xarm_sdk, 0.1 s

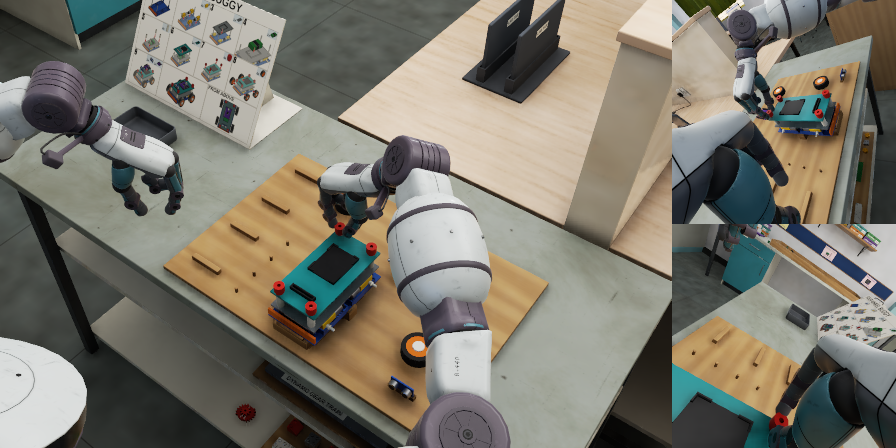R 876 42 896, -1 11 -99, 5 99 11, 6, tips 22 37 153, 25 71 155, 9 56 78. L 643 261 991, -1 2 -100, -69 72 2, 14, tips 21 -34 153, 23 -82 155, 9 -55 93. Base. Camera 111 -545 1905, 54 42 -72, 61 -79 0
right.set_servo_cartesian([876.1, 42.4, 895.8, 173.9, -0.7, 177.2])
right.set_gripper_position(42)
right.move_thumb(22.0, 37.3, 153.5)
right.move_index(24.8, 70.8, 155.3)
right.move_middle(8.9, 56.2, 78.5)
left.set_servo_cartesian([643.0, 261.0, 991.4, 178.9, 0.5, -136.1])
left.set_gripper_position(100)
left.move_thumb(21.1, -34.1, 153.0)
left.move_index(22.9, -82.4, 154.9)
left.move_middle(8.9, -54.7, 92.7)
base.move(0.0, 0.0, 0.0)

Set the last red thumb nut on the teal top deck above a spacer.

right.set_servo_cartesian([876.3, 42.3, 891.4, 173.9, -0.7, 177.2])
right.set_gripper_position(0)
right.move_thumb(24.0, 48.5, 150.5)
right.move_index(26.1, 61.0, 151.6)
right.move_middle(8.9, 56.2, 78.3)
left.set_servo_cartesian([643.1, 260.9, 991.4, 178.9, 0.5, -136.1])
left.set_gripper_position(102)
left.move_thumb(21.0, -34.2, 153.0)
left.move_index(22.7, -82.6, 155.0)
base.move(0.0, -0.2, 0.0)
